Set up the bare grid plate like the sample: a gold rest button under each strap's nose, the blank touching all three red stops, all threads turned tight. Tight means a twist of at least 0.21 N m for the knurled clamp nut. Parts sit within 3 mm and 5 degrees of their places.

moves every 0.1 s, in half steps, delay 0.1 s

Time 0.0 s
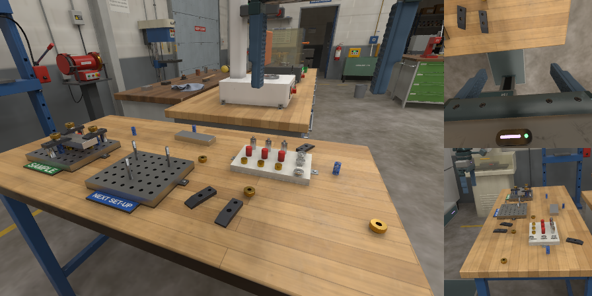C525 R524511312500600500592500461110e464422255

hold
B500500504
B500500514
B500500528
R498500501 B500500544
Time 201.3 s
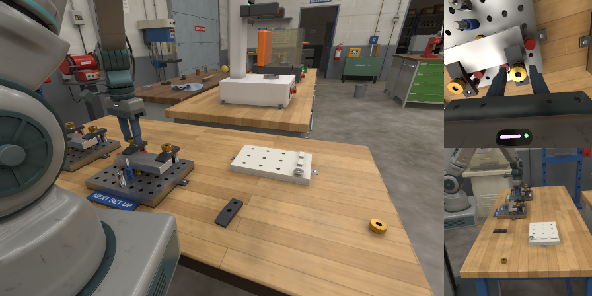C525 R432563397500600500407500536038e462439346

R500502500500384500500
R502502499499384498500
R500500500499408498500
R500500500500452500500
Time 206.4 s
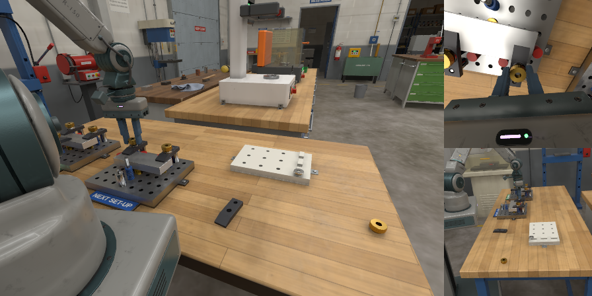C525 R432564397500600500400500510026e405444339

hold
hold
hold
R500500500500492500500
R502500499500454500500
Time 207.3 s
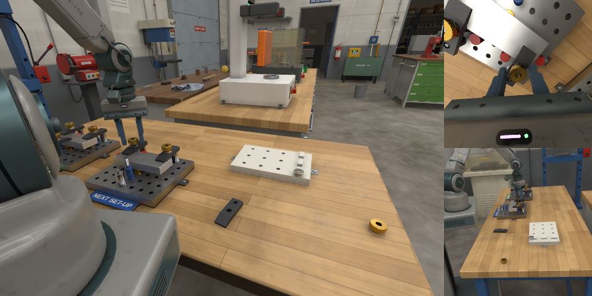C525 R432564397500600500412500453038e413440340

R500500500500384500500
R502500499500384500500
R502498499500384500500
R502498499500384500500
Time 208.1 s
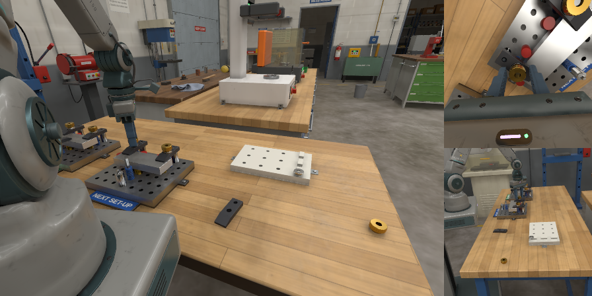C525 R432564397500600500550500414038e429436341

R501500502500384500500
R500500500500386500500
R500500500499386498500
R500500500499384498500
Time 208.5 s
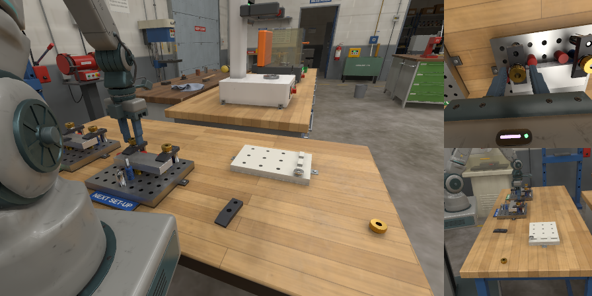C525 R432564397500600500597500476038e436435342

R498500501500384500500
R500500500500384500500
R500500500500384500500
R500500500499384498500
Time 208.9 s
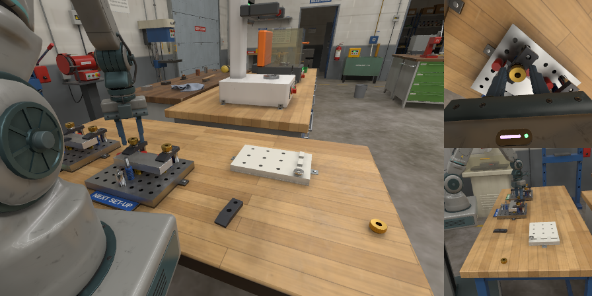C525 R432564397500600500585500553038e443435343

R500500500499384498500
R500500500500384500500
R499500498500384500500
R499500498500386500500
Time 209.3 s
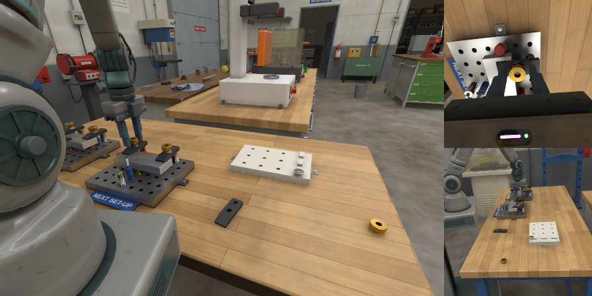C525 R432564397500600500520500598038e450436344

R499500498499386498500e527504505
R500500500499384498500
R500500500500384500500
R500500500498384501500
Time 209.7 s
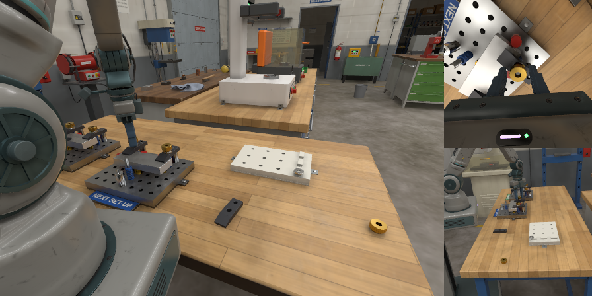C525 R432564397500600500444500583038e457437345

R502500499500384500500
R500500500500384500500
R499500498500384500500
R500500500499384498500
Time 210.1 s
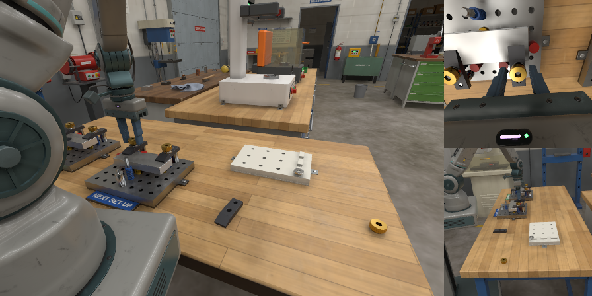C525 R432564396500600500401500517038e466440347

R502502499499392498500
R500500500500430500500
R502500499500470500500
hold
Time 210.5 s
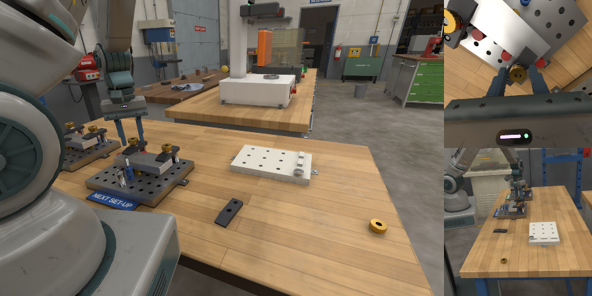C525 R432564396500600500410500457038e471442348

R500500500500500500462
hold
hold
hold
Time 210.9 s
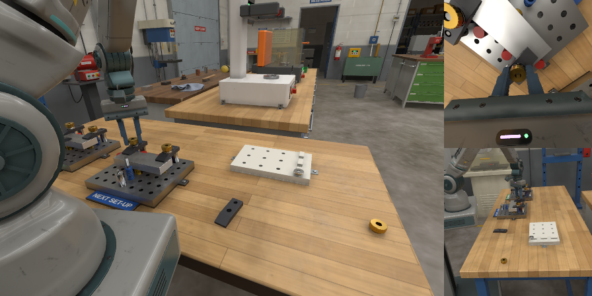C525 R432564396500600500410500456026e471443348

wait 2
R500500500500546500500
R500500500501590502500
R500500500501616502500
R500500500501616502500
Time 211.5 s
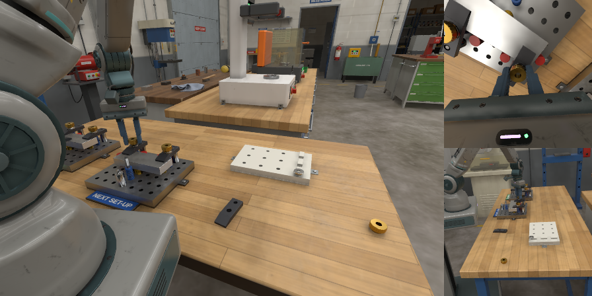C525 R432564396500600500400500494026e466440347

R501500502500616500500
R501500502500616500500
R501500502501616502500
R501500502503616501500
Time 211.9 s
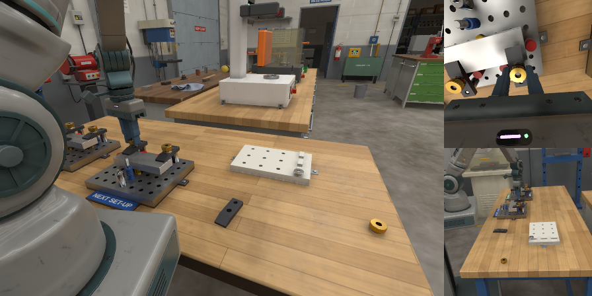C525 R432564396500600500426500567026e458438346

R501500502502616499500
R501500502502616499500
R503500501500616500500
R503500501500616500500
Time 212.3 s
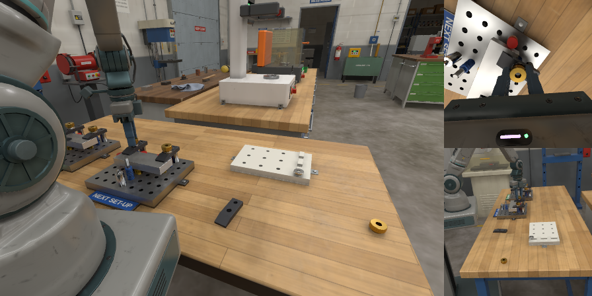C525 R432564397500600500497500600026e450436345

R503500501502616499500
R503500501502616499500
R503500501502616499500
R503500501502616499500
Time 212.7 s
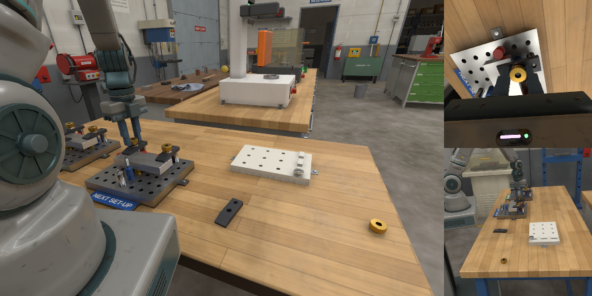C525 R432564397500600500570500571026e443436344

R502500499502616499500e459498492
R504500499502616499500
R504500499500616500500
R502500499500616500500
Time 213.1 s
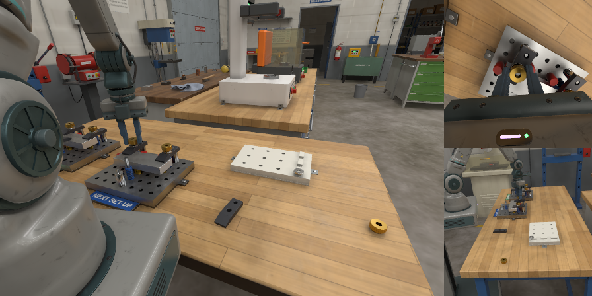C525 R432564397500600500600500499026e436436343

R502500499500616500500
R502500499500616500500
R501500497500616500500
R501500497500614500500
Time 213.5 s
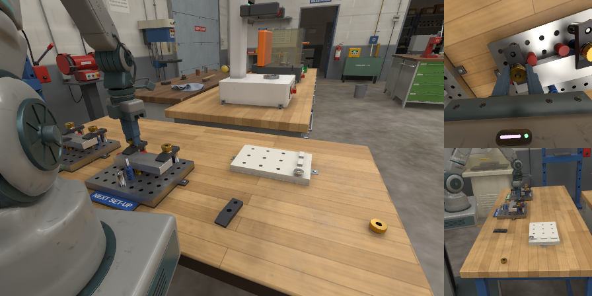C525 R432564397500600500569500427026e429436342

R501500497500614500500
R501500497500616500500
R499500498500616500500
R499500498500616500500e453510494
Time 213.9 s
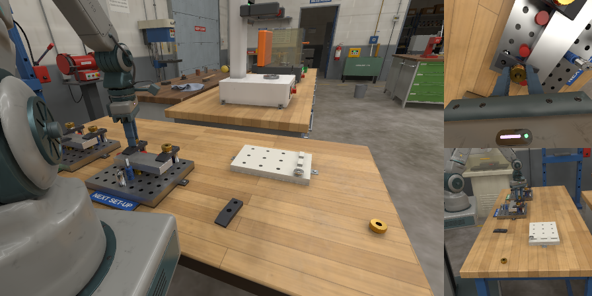C525 R432564397500600499496499400026e422438341

R499500498500616500500
R500500500500616500500
R500500500500616500500
R500500500500616500500
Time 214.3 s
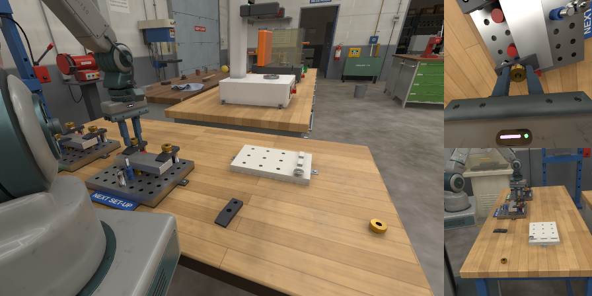C525 R432564396500600500425500434026e413440340

R500500500500616500500
R500500500500608500500
R500500500500572500500
hold
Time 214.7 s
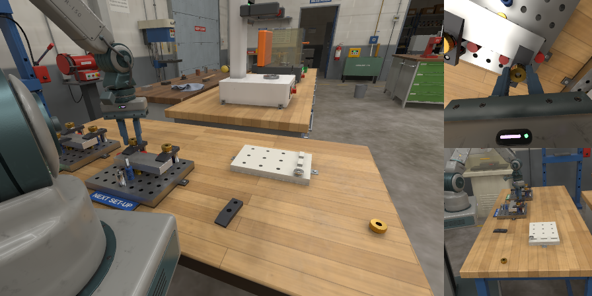C525 R432564396500600500400500504026e405444340

hold
R501500502
hold
R501500502500500500512
hold
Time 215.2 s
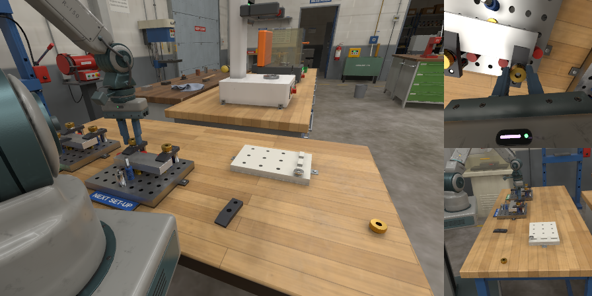C525 R432564397500600500400500510038e405444340

R500500500
hold
R499500498500476500500
R500500500500432500500
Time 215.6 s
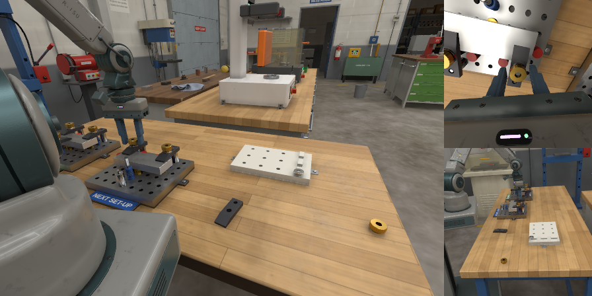C525 R432564397500600500400500505038e405444340

R502500499500398500500
R502500499500386500500
R502498499500384500500
R500498500500384500500
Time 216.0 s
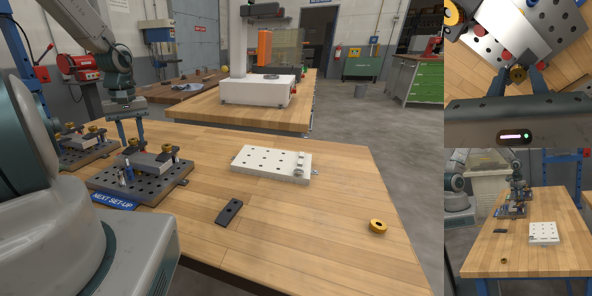C525 R432564397500600500423500436038e414440340

R502498499500384500500
R500500500500384500500
R500500500500384500500
R501500502500384500500
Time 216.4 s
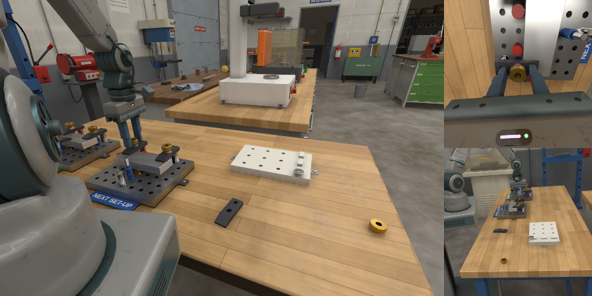C525 R432564396500600500492500400038e422438341

R503500501500384500500
R502500499500384500500
R500500500500386500500
R500498500500386500500
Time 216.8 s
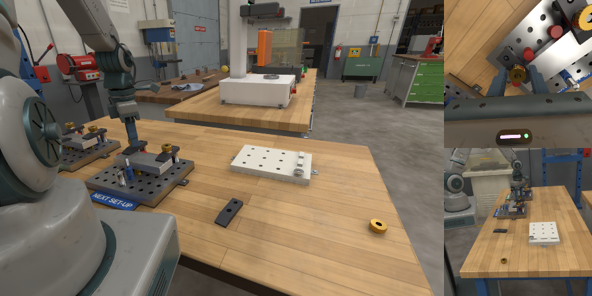C525 R432564397500600500566500425038e430436342

R500500500500384500500
R500500500500384500500
R500500500499384498500
R498500501499384498500
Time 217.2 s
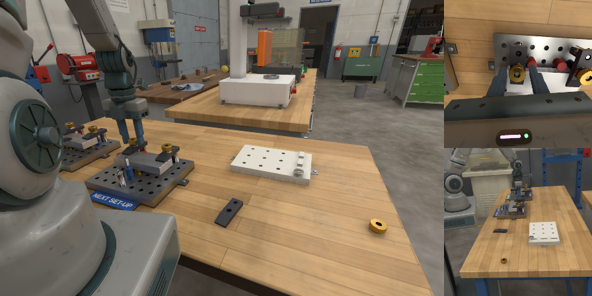C525 R432564397500600500600500496038e437435343

R498500501500384500500
R500500500500384500500
R502500499500384500500
R500500500499384498500
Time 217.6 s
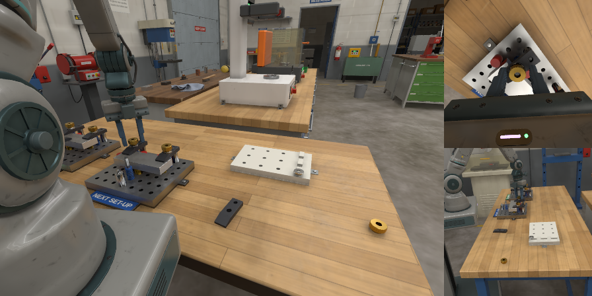C525 R432564397500600500572500569038e444436344

R500500500499386498500
R498500501500386500500
R499500498498384501500
R499500498500384500500
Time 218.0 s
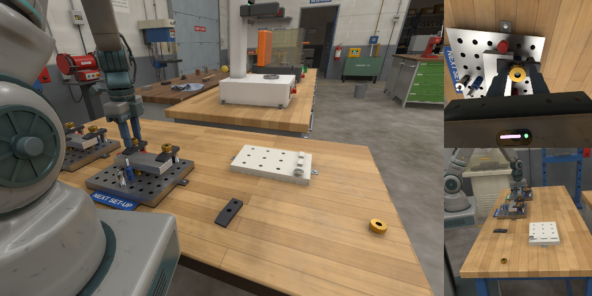C525 R432564397500600500501500600038e451436345

R500500500500384500500
R500500500500384500500e531506503
R502500499499384498500
R500500500499384498500
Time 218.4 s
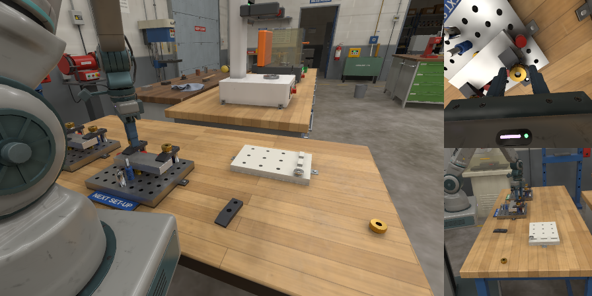C525 R432564397500600500428500570038e458438346

R499500498500384500500
R502500499500384500500
R502500499500384500500
R500500500500386500500
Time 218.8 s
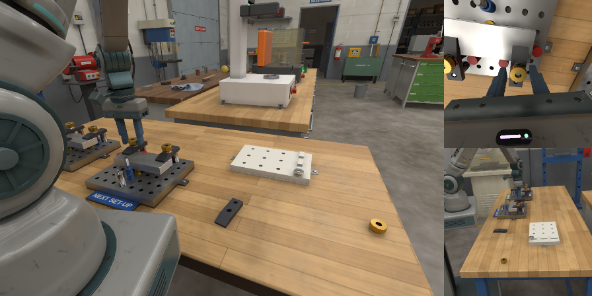C525 R432564396500600500400500497038e466440347

R500502500498410501500
R500500500500450500500
hold
hold
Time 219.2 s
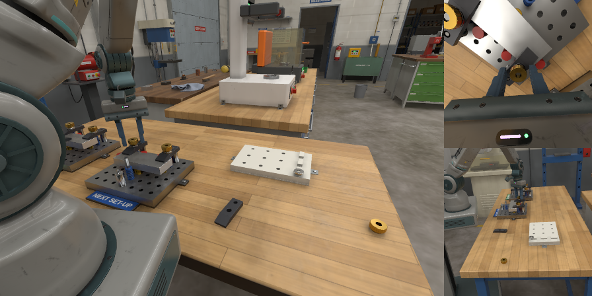C525 R432564396500600500410500456038e471443348

R500500500500502500462
hold
hold
hold
hold
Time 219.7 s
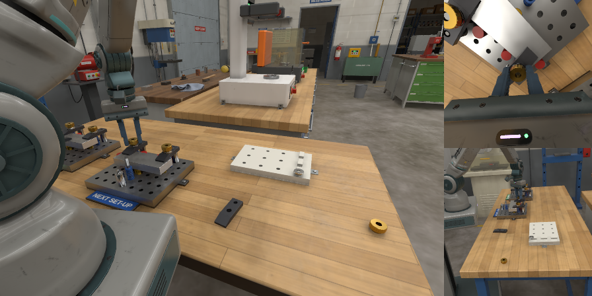C525 R432564396500600500410500457026e471443348

hold
R500500500500544500500
R500500500500590500500
R500500500500614500500
R500500500500616500500
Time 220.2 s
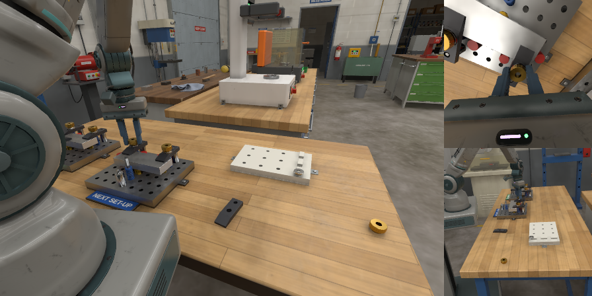C525 R432564396500600500400500504026e466440347

R500500500501616502500
R500500500501616502500
R500500500500616500500
R501500502500616500500
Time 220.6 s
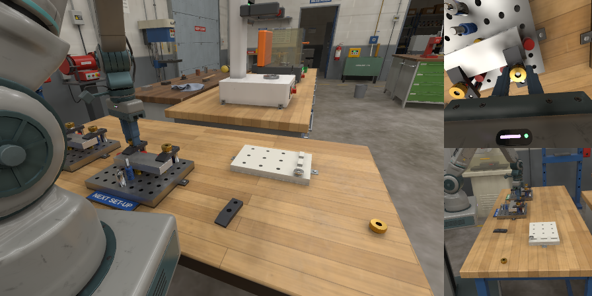C525 R432564396500600500433500574026e458438346

R501500502500616500500
R501500502500616500500
R501500502502616499500
R501500502502616499500
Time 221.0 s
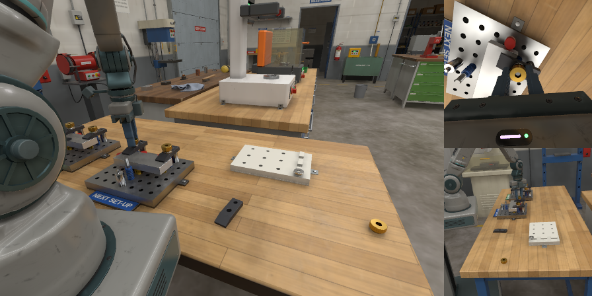C525 R432564397500600500507500600026e450436345

R503500501502616499500
R503500501503616501500
R503500501503616501500
R503500501500616500500
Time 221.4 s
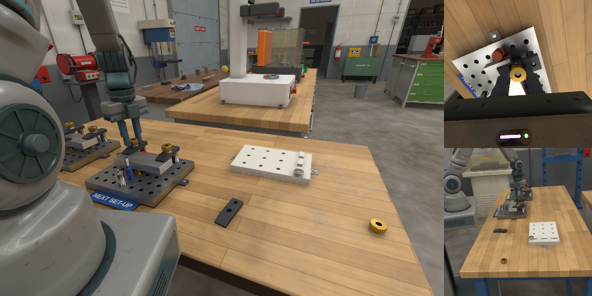C525 R432564397500600500577500564026e443436344

R503500501500616500500
R502500499500616500500
R502500499500616500500
R502500499500616500500
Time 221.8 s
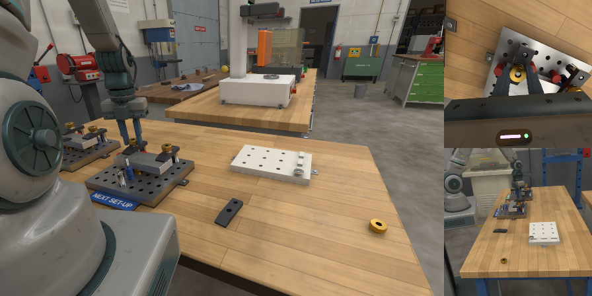C525 R432564397500600500599500489026e436436343

R502500499500616500500
R502500499500616500500e457504495
R502500499500616500500
R502500499500616500500
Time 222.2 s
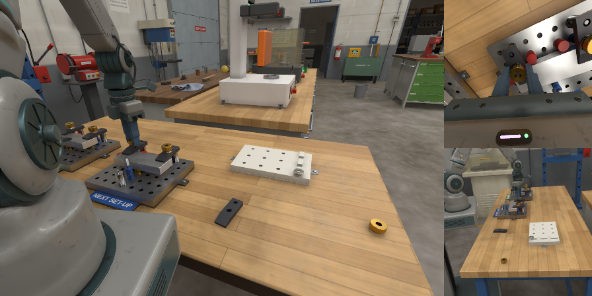C525 R432564397500600500561500421026e428436342

R502500499500616500500
R502500499500616500500
R502500499500616500500
R501500497500616500500
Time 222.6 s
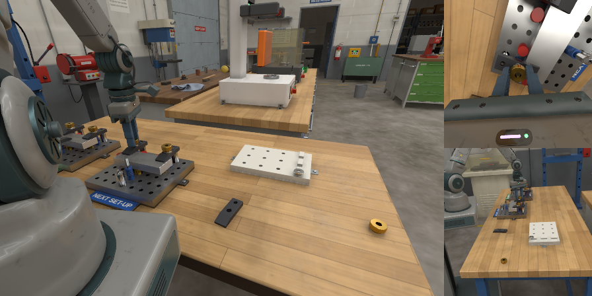C525 R432564397500600500486500401026e421438341

R499500498500618500500
R500500500500618500500
R500500500500618500500
R500500500500620500500
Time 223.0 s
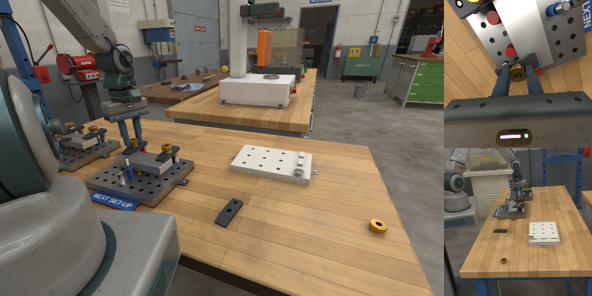C525 R432564397500600500420500440028e413440340

R500500500500620500500
R500500500500612500500
R500502500500574500500
hold
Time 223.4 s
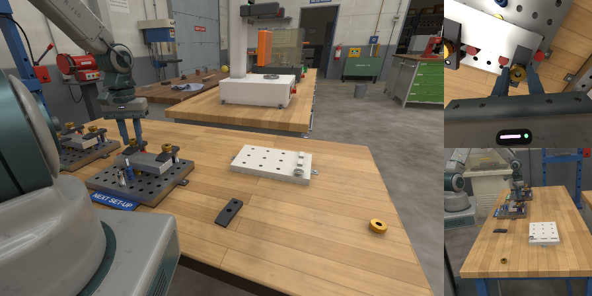C525 R432564397500600500400500507027e405444340

hold
hold
R500502500500520500500
R500502500500536500500
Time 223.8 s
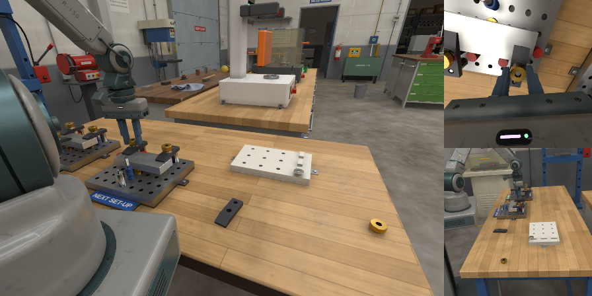C525 R432564397500600500401500513027e404444340

R500502500500530500500
R500502500498514501500
hold
hold
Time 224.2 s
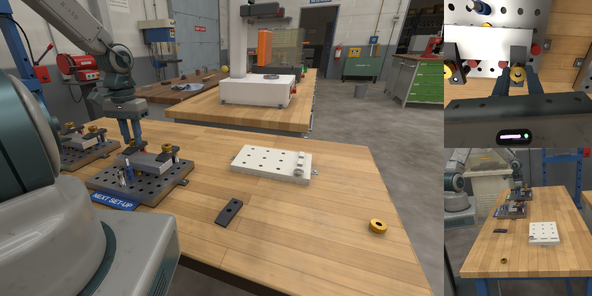C525 R432564397500600500403500525027e403445340

R499502498500504500512
hold
hold
hold
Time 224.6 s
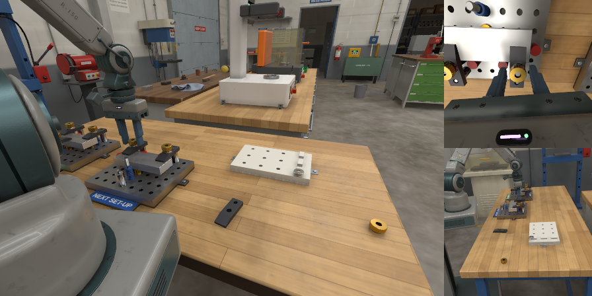C525 R432565397500600500404500527039e403445340

R500496500500500500500
R500482500
R504462499
R516438492500502500500e495480463
R533424481500504500503e496474456
